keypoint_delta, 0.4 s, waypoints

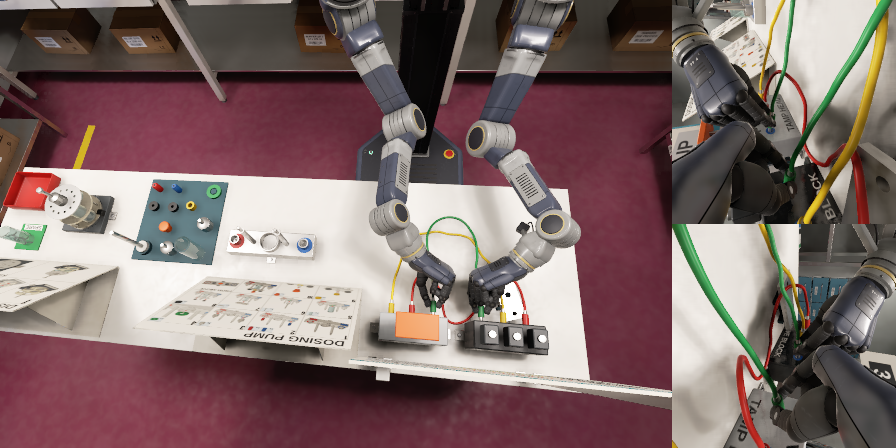R 135 890 110, -8 63 -78, 100 0 -10, 1, tips 15 36 124, 15 60 126, 7 45 62, -10 43 56, -22 42 51. L 245 889 95, -8 63 -77, 100 1 -9, 0, tips 14 -38 124, 15 -61 126, 7 -45 62, -10 -43 56, -22 -42 51. Base. Camera 1810, -10 94 33, 99 10 0

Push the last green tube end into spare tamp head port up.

R503501505503501500494501501t503510498i501490497m500499501r500500499l501499500 L500500500495500500504500499t502489496i501510497m500500500r500500500l501500500 B500500500
